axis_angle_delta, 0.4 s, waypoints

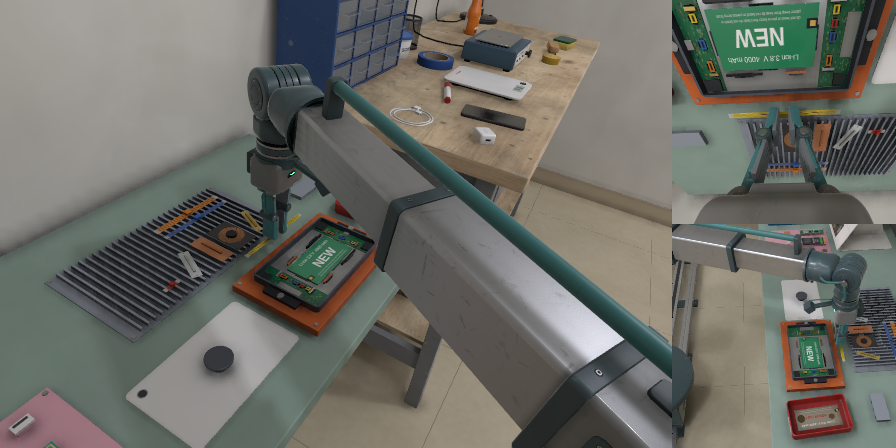R 765 -367 52, 1 0 -100, 0 100 0, 11. Camera 403 129 509, 37 -72 -58, -85 -51 10

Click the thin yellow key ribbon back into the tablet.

position: -9.6 -1.4 -0.2; rotation: -0.06 1.00 0.07 0.3; gripper: 0.6
